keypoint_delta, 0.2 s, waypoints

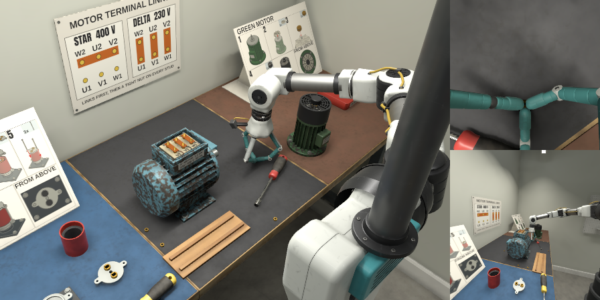R 146 967 1065, 0 100 0, 49 0 87, 4, tips 0 -9 165, 7 4 166, -7 4 166. Base. Camera 947, 3 65 76, 100 -5 0

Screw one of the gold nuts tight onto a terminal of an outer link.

R500495500502500504498500496t500504498i493496496m506496496 B500500500
